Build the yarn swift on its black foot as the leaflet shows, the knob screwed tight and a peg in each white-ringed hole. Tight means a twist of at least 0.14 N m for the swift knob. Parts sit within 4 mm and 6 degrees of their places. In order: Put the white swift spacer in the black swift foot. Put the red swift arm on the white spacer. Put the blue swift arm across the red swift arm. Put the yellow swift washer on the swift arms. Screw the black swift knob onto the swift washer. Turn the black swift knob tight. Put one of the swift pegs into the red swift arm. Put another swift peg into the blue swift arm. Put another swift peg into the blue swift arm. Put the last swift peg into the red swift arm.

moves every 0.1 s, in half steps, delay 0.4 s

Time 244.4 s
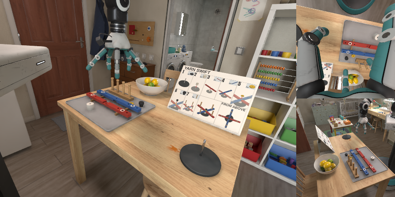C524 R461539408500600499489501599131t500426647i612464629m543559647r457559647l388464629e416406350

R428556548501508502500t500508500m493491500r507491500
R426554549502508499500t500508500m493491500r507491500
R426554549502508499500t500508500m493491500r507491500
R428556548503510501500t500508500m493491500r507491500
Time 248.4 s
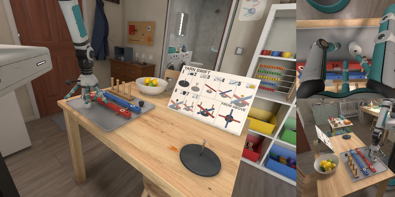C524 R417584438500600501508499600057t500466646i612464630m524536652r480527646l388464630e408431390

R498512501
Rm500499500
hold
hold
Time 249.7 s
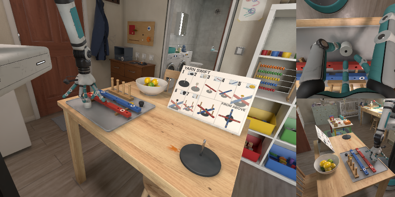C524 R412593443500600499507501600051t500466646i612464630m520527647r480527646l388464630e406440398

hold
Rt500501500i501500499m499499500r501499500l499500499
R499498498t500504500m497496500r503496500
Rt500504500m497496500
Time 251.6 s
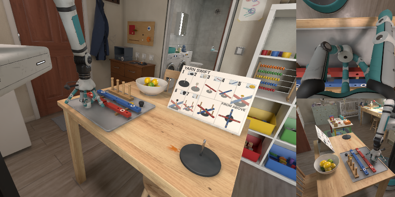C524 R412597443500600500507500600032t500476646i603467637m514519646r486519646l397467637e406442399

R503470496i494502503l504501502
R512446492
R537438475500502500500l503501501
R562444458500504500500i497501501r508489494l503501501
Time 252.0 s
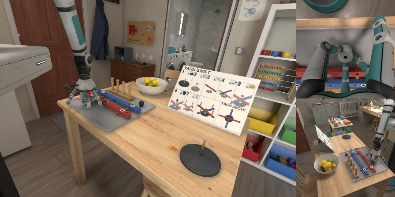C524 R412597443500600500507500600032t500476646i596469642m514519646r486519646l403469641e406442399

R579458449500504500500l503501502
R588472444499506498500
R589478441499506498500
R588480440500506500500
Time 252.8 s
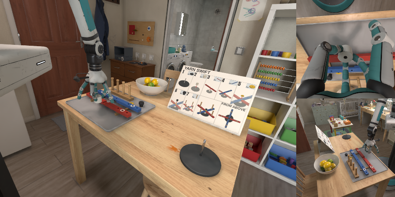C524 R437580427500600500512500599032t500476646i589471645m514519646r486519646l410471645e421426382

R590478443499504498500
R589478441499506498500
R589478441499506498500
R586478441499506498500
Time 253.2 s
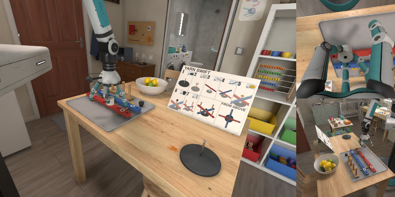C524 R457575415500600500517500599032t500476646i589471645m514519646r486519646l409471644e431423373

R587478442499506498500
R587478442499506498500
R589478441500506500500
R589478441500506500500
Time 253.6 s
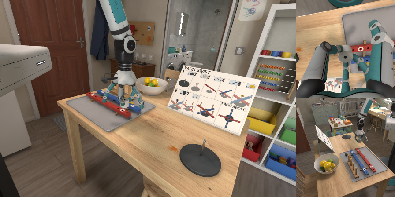C524 R477571402500600500521500598032t500476646i589471645m514519646r486519646l411471645e439422363

R587478442499506498500
R586478441499506498500
R586478441499506498500
R587478442499506498500
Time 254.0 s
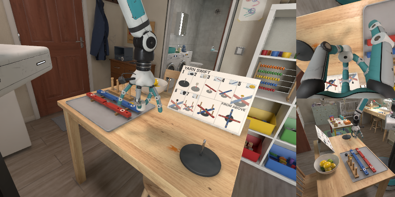C524 R497566389500600500525500597032t500476646i589471645m514519646r486519646l411471645e447423355

R587478442
R587478442500504500500
R589478441500506500500
R589480441499506498500
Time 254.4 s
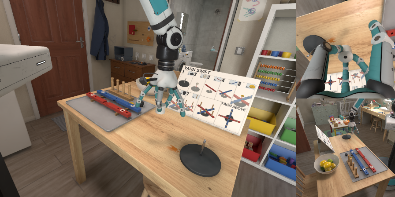C524 R515563378500600500529500596032t500476646i589471645m514519646r486519646l411471645e452425350

R586486443499506498500
R577494448499506498500
R551508463
R526520480
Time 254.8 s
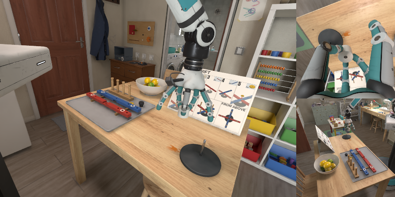C524 R535558366500600500533500595032t500476646i589471645m514519646r486519646l411471645e460430343

R507514492
R501502497
hold
hold
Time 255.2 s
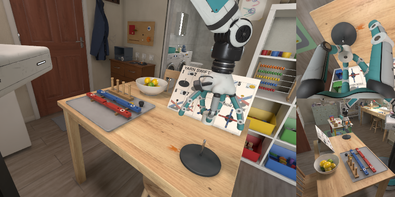C524 R552558355500600500536500593032t500476646i589471645m514519646r486519646l411471645e468440338

hold
hold
R496498497
hold
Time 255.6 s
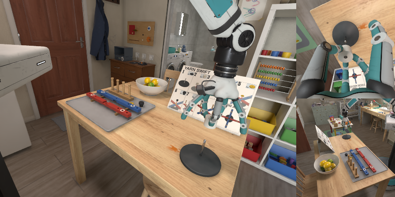C524 R553560355500600499536500593032t500476646i589471645m514519646r486519646l411471645e469440338

R497498499
R497498499m490489492r508490494
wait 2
R498516496501500502500
R497534495
R499548494501502502500
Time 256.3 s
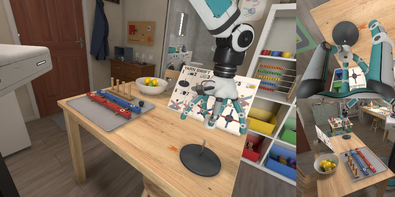C524 R552560355500600499536500593032t500476646i589471645m514519646r486519646l411471645e468440338

R500552496
R498542496
R496526497
R497510499
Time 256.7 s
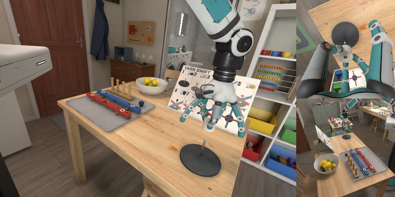C524 R552565354499600500536501593032t500476646i589471645m514519646r486519646l411471645e471444338

hold
hold
hold
R498502496
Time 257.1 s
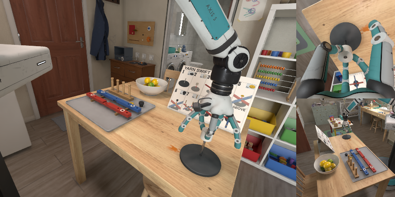C524 R552574354499600500537501593032t500476646i589471645m514519646r486519646l411471645e473448339

R498508496
R499508498
R499506498
hold
hold
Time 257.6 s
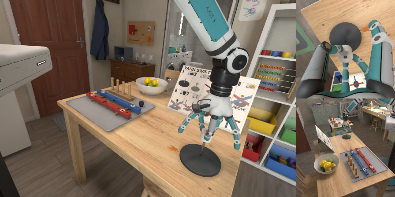C524 R552574354499600500537500593032t500476646i589471645m514519646r486519646l411471645e473449339

R497498499
hold
R499502498
R499522498
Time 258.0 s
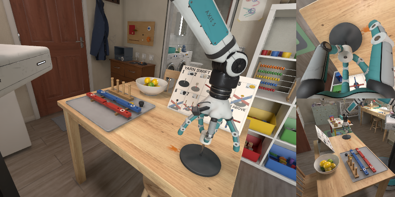C524 R552576354499600500537500593032t500476646i589471645m514519646r486519646l411471645e474450339

R499544498
R499560498
R497564499
R497552499
R496534497
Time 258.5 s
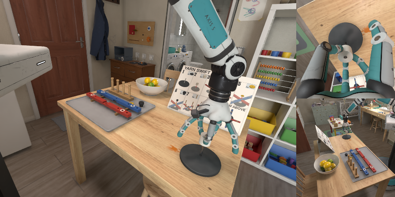C524 R552581354499600500537501593032t500476646i589471645m514519646r486519646l411471645e475453339

R499514498
R499502498
hold
hold
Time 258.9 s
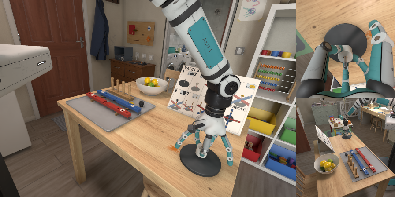C524 R552593354499600500537501593032t500476646i589471645m514519646r486519646l411471645e478462340

Rt500507497m495495497r504495497
Rt500499500m500499500r500499500
Rm500501500r500501500
hold
Rt500500499m500501500r500501500
Rt500499500i502499499m501501500r499501500l498500499
Rt500495500i504499498m504505500r496505500l496499498
Rt500492501i512496493m504506500r495506500l486496493
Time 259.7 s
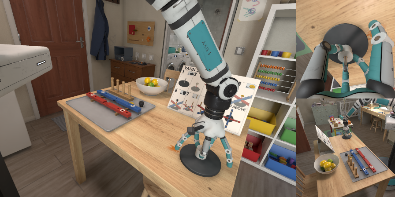C524 R552593354499600500537500593036t500474646i589471645m515521646r485521646l411471645e478462340

Rt500495500i513496492r497505500l486495492
Rt500498500i516495489l487496491
R499484498i512496492l489497491
R499460498i509497493l491497493
R496432500i505498496
R490410503501500502500
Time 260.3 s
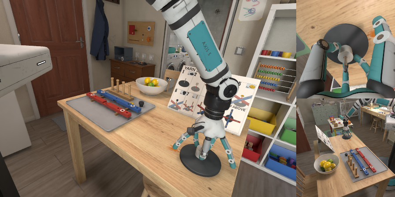C524 R552593354499600500537500593049t500467646i598468640m519526646r481526646l400467639e478462340

R476414519
R449442541500504500500
R430472556500506500500
R422490562500506500500
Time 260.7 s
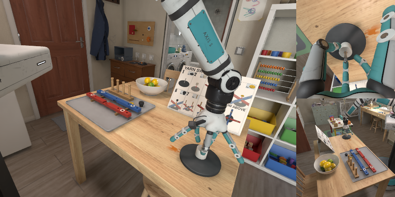C524 R552583354499600500537500593050t500467646i612464630m519527647r481527646l388463630e475452339

R418500564500506500500l500500499
R418502564501506502500
R420502563501506502500l499500499
R420502563500506500500
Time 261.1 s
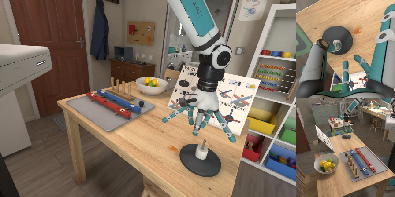C524 R542572362499600500539500592050t500467646i613463629m519527647r481527646l388463630e469442343

R418502564500506500500l498499498
R418500564501506502500l496499496
R420500563501506502500
R420500563501508502500
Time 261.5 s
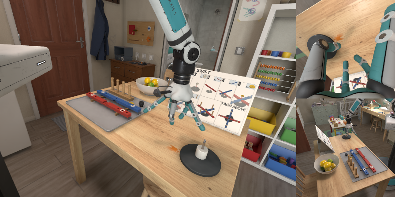C524 R522573379499600500544500590050t500467646i613463629m519527647r481527646l390464632e459433353

R420502563502508499500
R420502563502506499500
R418502564501506502500
R418500564501506502500
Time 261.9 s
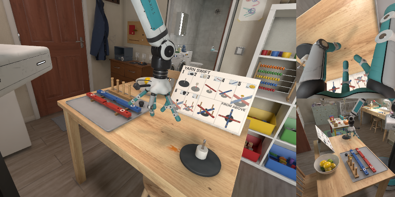C524 R504574393499600499548501587050t500467646i613463629m519527647r481527646l389464631e451430361

R420500563500506500500
R420500563500506500500
R420502563503506501500
R420502563503506501500
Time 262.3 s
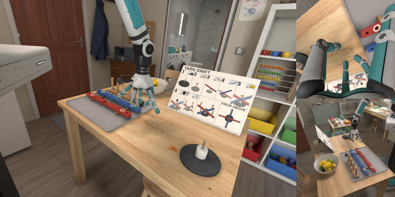C524 R486574408499600500553501585050t500467646i613463629m519527647r481527646l389464631e442428369

R420500563500506500500
R418500564500506500500
R422506562501506502500
R426514558503506501500
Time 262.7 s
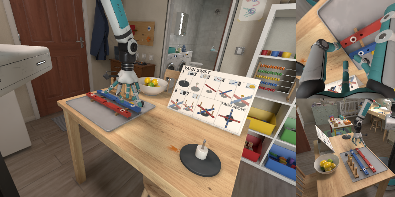C524 R469575422500600500557500582050t500467646i613463629m519527647r481527646l389464631e433428377

R443522542
R467524523
R487520509501502502500
R496508502
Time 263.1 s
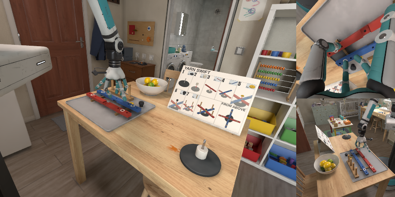C524 R451577437500600499561501579050t500467646i613463629m519527647r481527646l389464631e424431385

R499500498500500500500
hold
R498498496
R501508497t500502500m499498500r501498500l498499498
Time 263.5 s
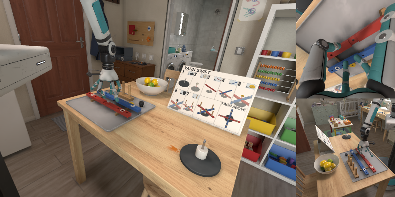C524 R445581442500600500563500578050t500467646i613463629m519527647r481527646l389464631e423434389

R502526499t500503499m498497499r502497499l499499499
R503544501t500500501m499499500r500499500l498499498
R500558500t500501500m499499500r500499500
R500556500t500507498i498501502m496495498r503495498l501500501
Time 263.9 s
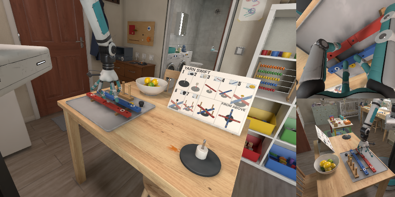C524 R445581442500600500562500578050t500467646i613463629m519527647r481527646l389464631e423434389

R499540498t500501500i500500499m500499500r501500500l499500499
R499520498i501500499m501501501r499501501
hold
Ri501500499
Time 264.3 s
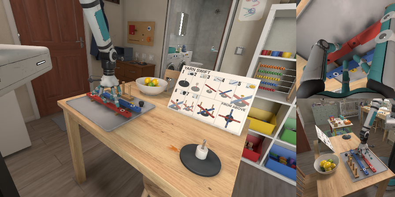C524 R445593442500600499562501578045t500469646i613463629m518525646r482525646l388463630e425443394

Rl498499498
hold
Rt500503500m498497500r502498500
Rt500504500m497496500r503496500
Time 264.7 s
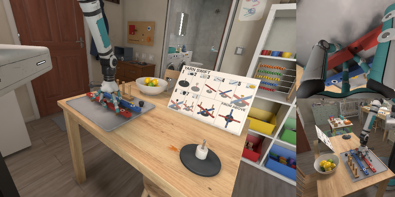C524 R445597442500600500562500578045t500470646i613463629m518524647r482525646l389464631e426445396

Rt500504500m496496500r503496500
Rt500504500m496495500r503496500
Rt500504500m497495500r503496500
Rt500504500m497495499r503496500
Rt500499500m500499499r503496500
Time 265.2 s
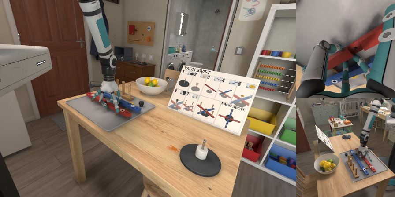C524 R445597442500600500562500578037t500473646i613464629m516521647r484522647l387463629e426445396

Rt500505497i499500501m496494497r503496497l501500501
Rt500516492i497501503m491487493r508489493l503501503
Rt500525486i494502505m487481488r511484488l506502505
Rt500526484i494502505m488481487r511483488l508503507
Ri494502505m490480487r509482488
